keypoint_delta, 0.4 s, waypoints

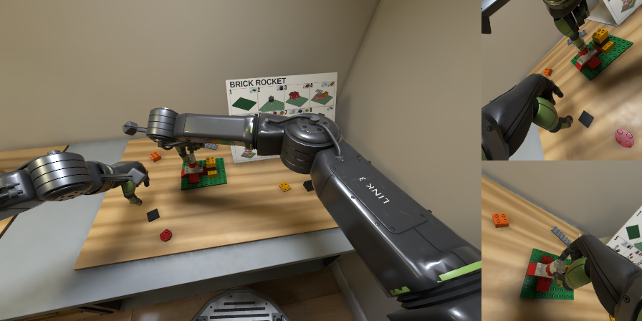R -168 420 426, -1 100 1, 10 0 99, 14, tips 15 26 124, 16 65 125, 7 44 64, -10 42 57, -21 41 52. L -276 423 287, 0 100 -1, 3 -1 -100, 28, tips 15 -17 124, 15 -77 125, 6 -43 74, -10 -40 66, -22 -39 59. Base. Head -2 46. Camera 526, 0 72 70, 100 0 0

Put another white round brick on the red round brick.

R500517497502499513499500484t504536485i505466484m500501499r500501499l500501499 L500500500t500500499i500500500m500500500r500500500l500500500 B500500500
